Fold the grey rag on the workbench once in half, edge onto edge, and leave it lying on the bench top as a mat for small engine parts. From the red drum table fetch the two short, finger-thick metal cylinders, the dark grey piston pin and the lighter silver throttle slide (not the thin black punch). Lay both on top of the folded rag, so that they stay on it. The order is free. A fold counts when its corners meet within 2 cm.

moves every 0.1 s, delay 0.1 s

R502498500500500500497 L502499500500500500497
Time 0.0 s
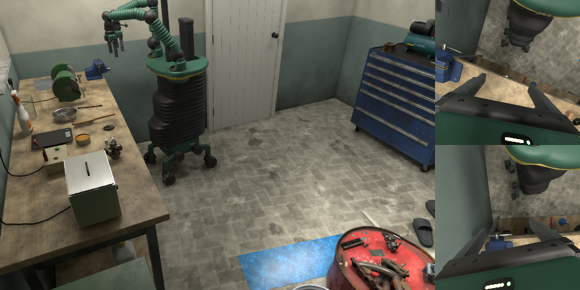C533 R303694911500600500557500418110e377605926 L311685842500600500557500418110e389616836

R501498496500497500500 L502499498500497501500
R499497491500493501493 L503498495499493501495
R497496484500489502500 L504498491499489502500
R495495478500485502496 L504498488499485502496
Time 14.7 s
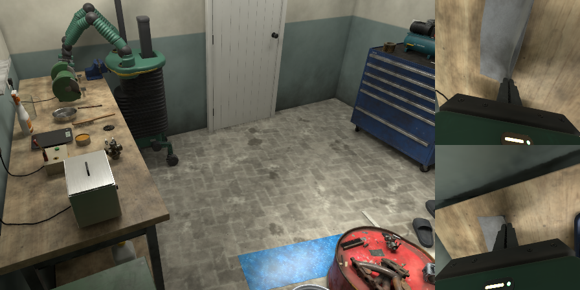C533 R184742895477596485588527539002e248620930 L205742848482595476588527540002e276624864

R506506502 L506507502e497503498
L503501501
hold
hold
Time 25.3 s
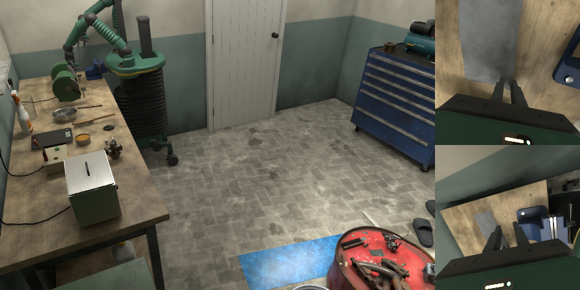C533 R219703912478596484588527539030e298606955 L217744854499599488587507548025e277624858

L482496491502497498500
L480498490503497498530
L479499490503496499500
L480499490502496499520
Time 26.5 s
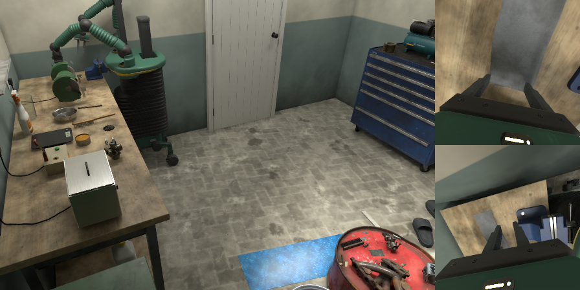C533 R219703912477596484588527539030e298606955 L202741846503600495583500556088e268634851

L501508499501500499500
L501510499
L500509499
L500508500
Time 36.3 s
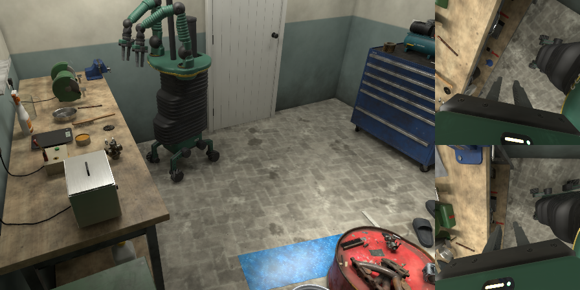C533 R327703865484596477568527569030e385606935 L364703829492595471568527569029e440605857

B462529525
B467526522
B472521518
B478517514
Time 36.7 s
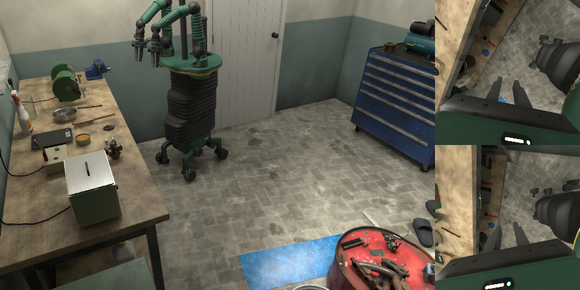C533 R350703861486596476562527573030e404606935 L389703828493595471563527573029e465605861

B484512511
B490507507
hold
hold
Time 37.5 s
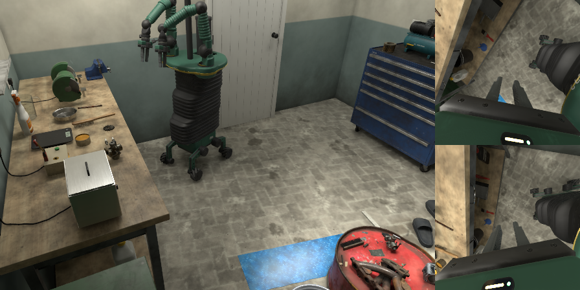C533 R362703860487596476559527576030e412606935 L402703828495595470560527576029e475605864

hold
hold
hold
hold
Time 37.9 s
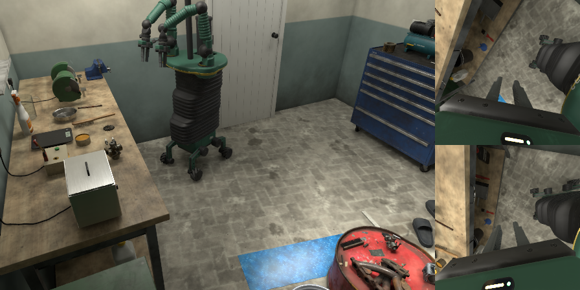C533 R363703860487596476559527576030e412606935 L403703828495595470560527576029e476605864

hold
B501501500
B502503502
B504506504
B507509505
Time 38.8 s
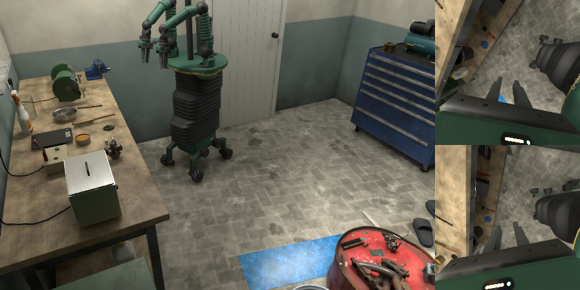C533 R365703851488596475558527577030e413606927 L406703820496595470558527577029e478605858

B518523514
B520525516
B522528518
B524531519
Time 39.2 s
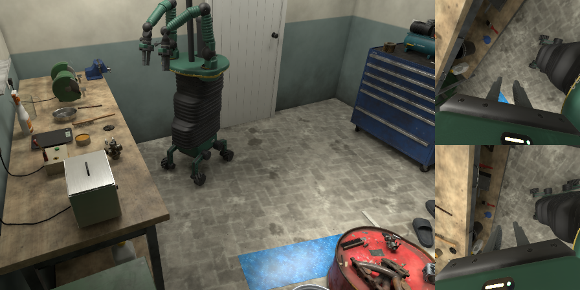C533 R369703838489596475555527579030e415606913 L412703808497595470555527579029e483605847

B526533520
B527536522
B529538524
B531540525
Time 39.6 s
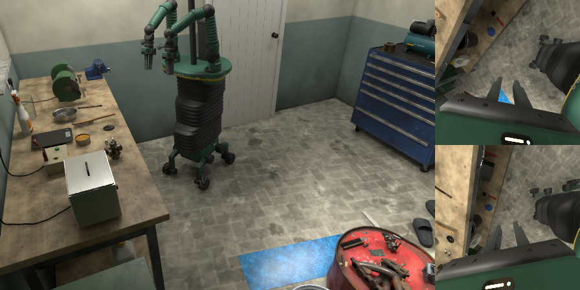C533 R378703816490596474550527582030e419606893 L422703789499595470550527582029e492605831

B533542526
B534545527
B536546528
B537548530
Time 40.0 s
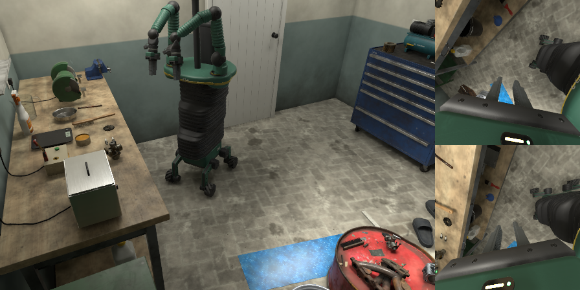C533 R393703784493596474542527586030e426606868 L439703761501595470542527587029e503605811

B538550531
B539552532
B541553532
B542554533
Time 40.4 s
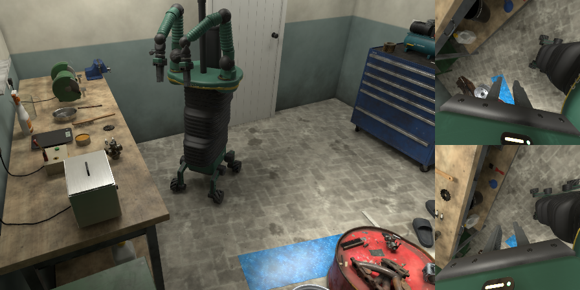C533 R412703752495596473534527590030e437606838 L460703733504595470534527590029e519605790

B542555534
B543556535
B544558536
B544559536
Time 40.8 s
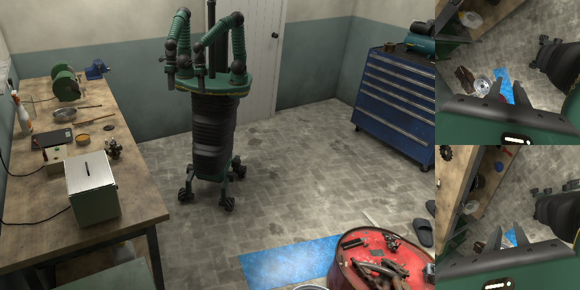C533 R436703719498596473524527593030e452606807 L486703705507595471524527593029e539605767

B544559536
B545559536
B545560537
B545560537
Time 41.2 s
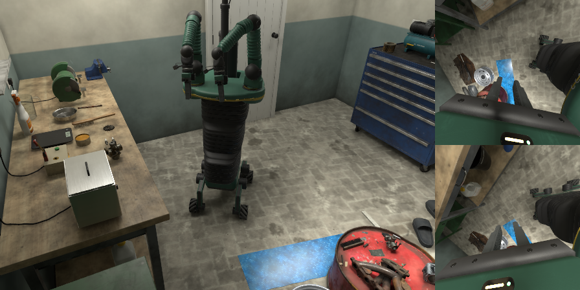C533 R466703686501596473514527595030e472606776 L517703678510595472514527595029e563605746

B545560537
B546560536
B545559536
B545559536
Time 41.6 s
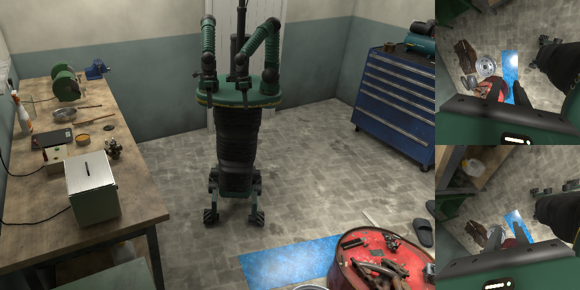C533 R500703657504596473503527596030e496606747 L551703655514595473503527596029e589605727

B544559536
B544558536
B543557535
B543556535
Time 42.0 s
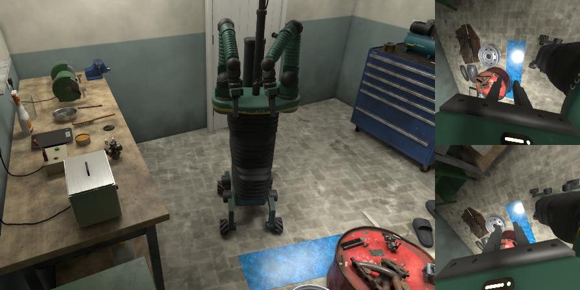C533 R536703632507596474492527596030e522606721 L587703636517595475492527596029e617605712

B542555534
B541553533
B540552532
B539551531
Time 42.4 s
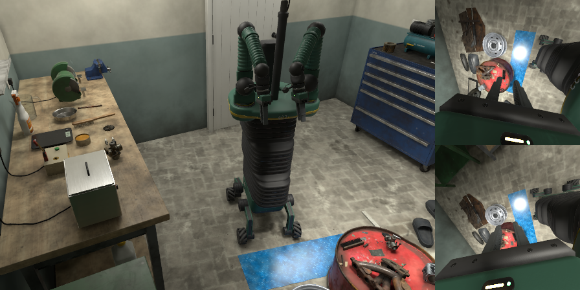C533 R572703613510596475482527595030e549606700 L623703622519595477482526595029e644605700

B537550530
B536548529
B535545528
B534543527
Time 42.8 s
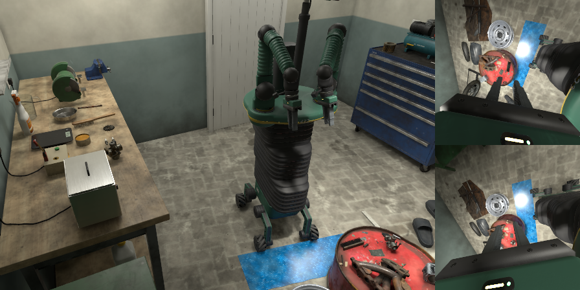C533 R607703599512596476473527593030e575606683 L656703612521595479473527593029e670605693

B532541526
B530539525
B528537523
B527535521
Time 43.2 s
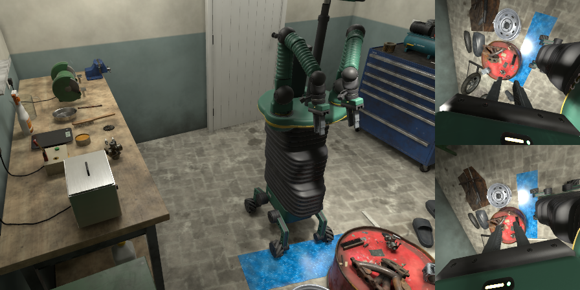C533 R633703590514596477467527590030e598606671 L682703607522595480467527591029e692605688

B525532520
B523529518
B521527517
B519525515
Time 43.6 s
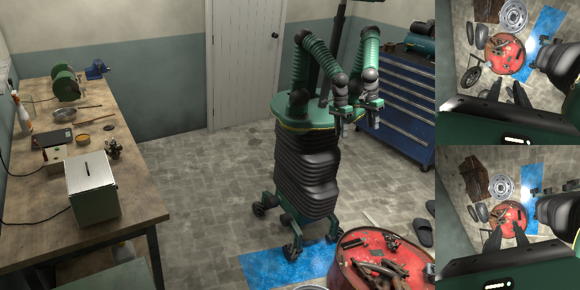C533 R658703584515596477461527588030e617606662 L705703604524595482461527588029e709605685

B517522513
B515518512
B513516510
B511513508
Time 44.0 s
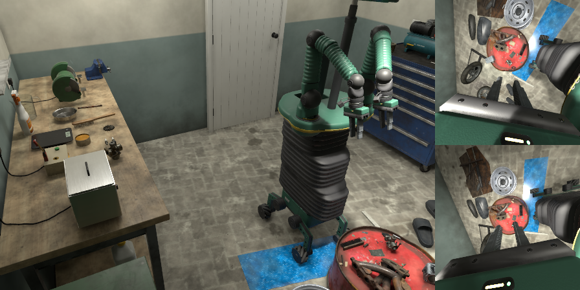C533 R677703581516596478457527586030e630606658 L724703603524595483457527586029e722605684

B508510507
B506507505
B504505503
hold
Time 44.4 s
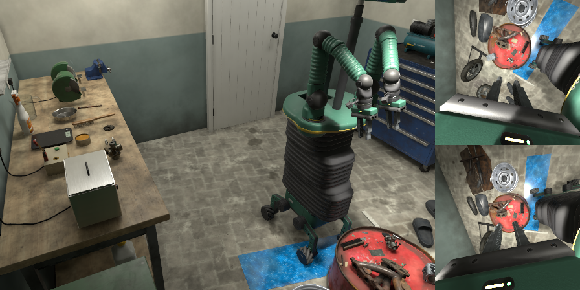C533 R685703579517596479455527585030e636606655 L731703603525595483455527585029e727605684

hold
hold
R503510501 L503509501500499500500
R509522502501500501500 L510522500501499501504
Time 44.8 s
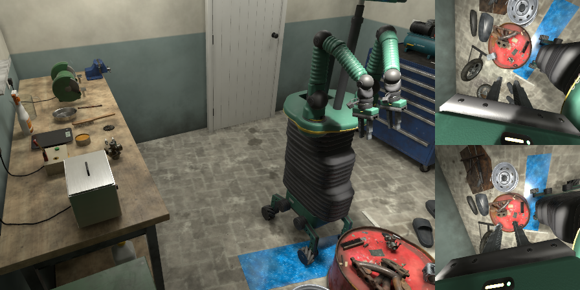C533 R686703579517596479455527585030e637606655 L732703603525595483455527585029e728605684

R516534502502500502500 L518535499501498502500
R520542502502500502500 L522542498501497503500
R521546503502500501500 L523546499501497503500
R521547503502500501500 L523547500501497503504
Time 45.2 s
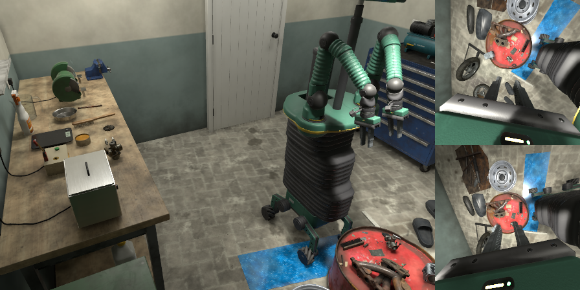C533 R690714579515597480454524586030e644605644 L737714603524596485452525584033e729607676

R520546504502500501500 L522546501501497503500
R521546504502500501500 L522546500500498503500
R521546503502501501500 L523546500500498503500
R521546503502501501500 L523546500501497503504
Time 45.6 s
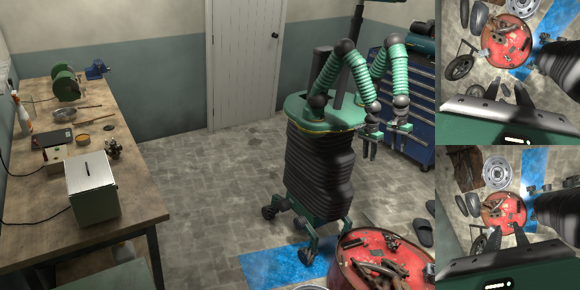C533 R700737581513598485454520587030e658609626 L747738602519597489447520583037e731611660

R521546503501500501500 L522546500501497503500
R520546503501500502500 L522546499500497502500
R520546503502500502500 L522545500500497502500
R520546503502500501500 L522545499501497503504
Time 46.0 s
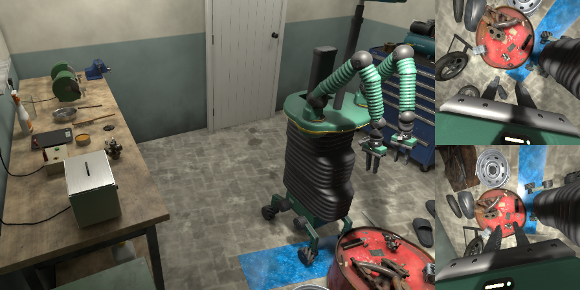C533 R709758581510599488454516588030e676621614 L757758602516598492443516580041e737622643

R520546503501500501500 L523546499501497503500
R521546503501500501500 L522546499500498503500
R521546503502500501500 L522545500500498502500
R520546503502500501500 L522545500501497502504
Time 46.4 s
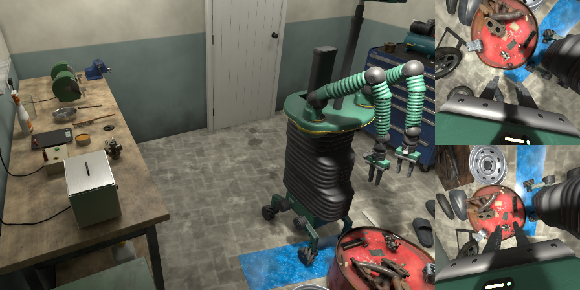C533 R718778582507599491454512588030e691637607 L767779601511599494439512578045e748637630

R520546503502500501500 L522545499501497502500
R520545503502500501500 L521545499501497503500
R520545503502501501500 L521545499500497503500
R520545503501501501497e510551491 L522545499500497502504e532548501
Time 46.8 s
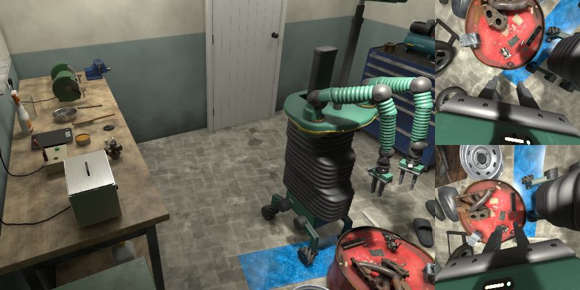C533 R727799583504600494454507588030e701657603 L776799601508600497435507576049e761656624

R520546502501500501497 L522545499500497502500e531551505
R520545501502500501500 L522545499501497502500
R520545502502500501500 L521545499501497503500
R519544502502500501500 L521544499500498503504
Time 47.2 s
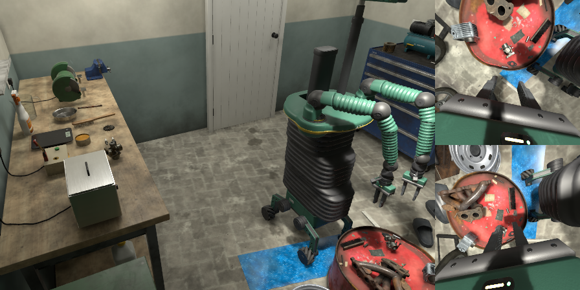C533 R736819585501600498454503589027e705680600 L786819600504600499432504573053e773677626

R516537502 L518536499500498502500
R512527501501500500500e492542504 L513526499
R506513501e494524501 L506513499500499500500
Re497508499
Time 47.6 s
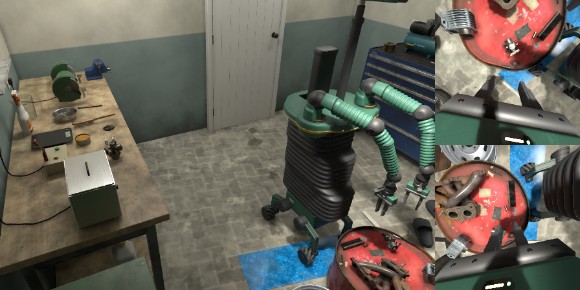C533 R743836585499600500454499589027e704702602 L794836600500600500429500571057e780697632

hold
hold
hold
hold
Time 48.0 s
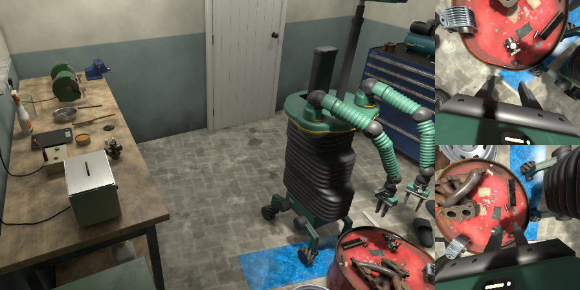C533 R743837585500600500454500589027e703703602 L794837600500600500429500570057e780699633

R499499499 L499498500
hold
L498498500
hold
L499498500
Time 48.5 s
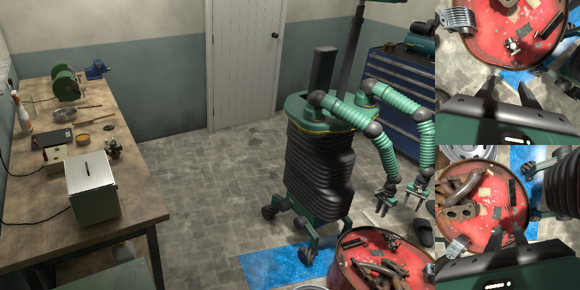C533 R743837585500600500454500589027e703704602 L794837599500600500429500570057e779699633

hold
R499499500 L499499500
R499503500e499506500 L499503501e501506501
R499508500e500511500 L499508501e501511501
R499513501e500516500 L499513501e500516501
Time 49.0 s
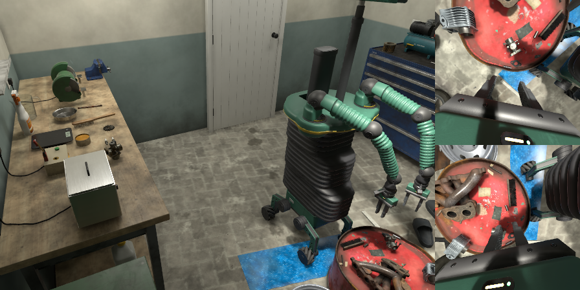C533 R743838585500600500454500589027e703705602 L794838599500600500429500570057e779700633

R500517500e499520500 L499517500e500520501
R499523500e499526500 L499522500e499526501
R499527500e498530501 L499526500e499530501
R499526501e498530501 L500526500e499530501
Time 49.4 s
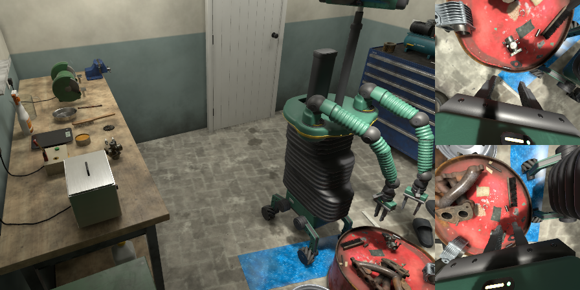C533 R743846585500600500454500589027e703713602 L794846599500600500429500570057e780708633

R499523501e499525501 L500522500e500526501
R499520500e500522500 L499520501e500522500
R499521500e499524500 L499521500e500524500
R499521500e499525500 L499521500e500525500
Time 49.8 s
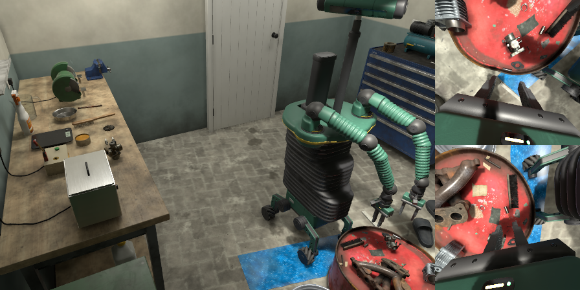C533 R743857585500600500454500589027e702724602 L794857599500600500429500570057e779719633

R499520500e500522500 L499519500e500522500
R500521500e500524500 L499521501e500524500
R500522501e499525500 L499522501e500525501
R499521501e499524500 L500521500e500524501
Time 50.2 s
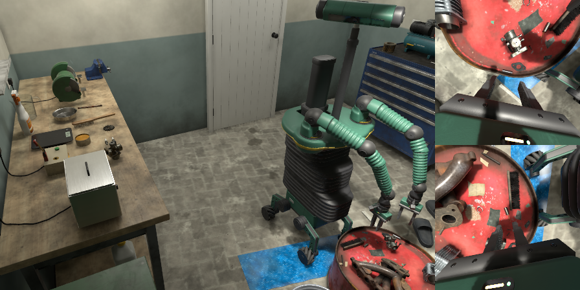C533 R743866585500600500454500589027e702734602 L794865599500600500429500570057e779729633

R499520500e499522500 L500520500e500523500
R499519500e500522500 L499519501e500522500
R499520500e499523500 L499520501e500523500
R500520500e499523500 L500520500e500524501
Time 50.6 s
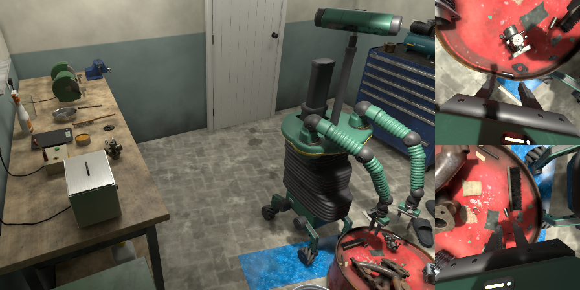C533 R743877585500600500454500589027e702744602 L794876599500600500429500570057e779739633

R499520501e499523500 L499520500e500523500
R499519501e500522500 L499519500e500522500
R499519500e500521500 L499518500e500522500
R500518500e500520499 L500518500e501520500
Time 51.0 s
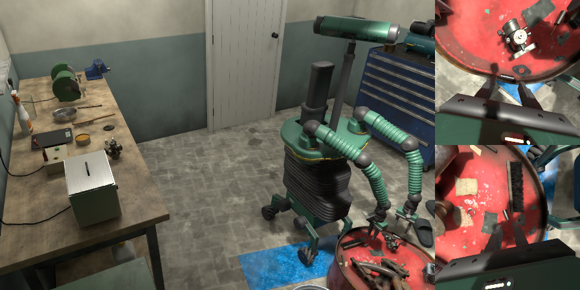C533 R743886585500600500454500589027e702753602 L794886599500600500429500570057e779748633

R500515500e501516498 L500515500e501517499
R499510500e500512499 L500510500e501512500
R499505501e500507501 L499504500
Re499505500
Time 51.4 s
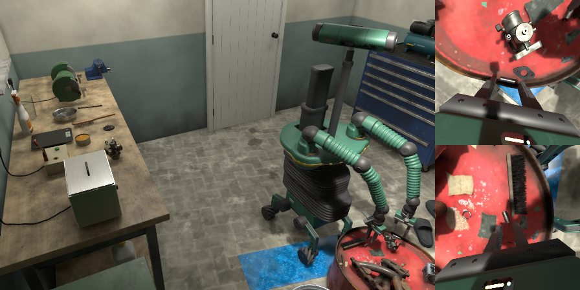C533 R743893585500600500454500589027e703759602 L794893599500600500429500570057e780755633

L499499501
hold
hold
hold
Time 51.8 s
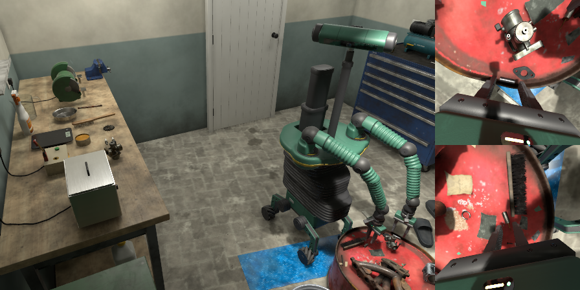C533 R743893585500600500454500589027e703760602 L794893599500600500429500570057e780755633

R500500500500498499500 L499501500500499500500
R499503500500496499500 L499503500500498500500
R499504501499495500500 L499504501500498500500
R499504501499495500500 L499504500499498499500
R499504501500496500500 L499505500499498499500
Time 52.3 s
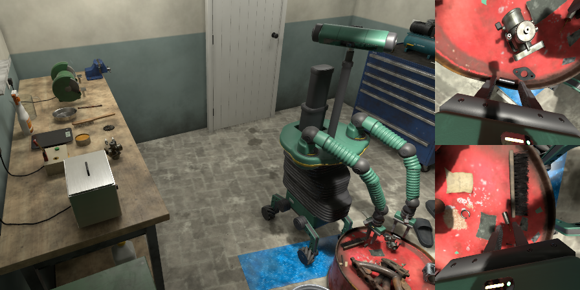C533 R743895585500600500450500587027e702761602 L794895599500600500428500569057e779757633

R499504500500497500500 L499504501500498500500
R499504500 L500504501
R499505501500499500500 L500504500
R499505501 L499504500
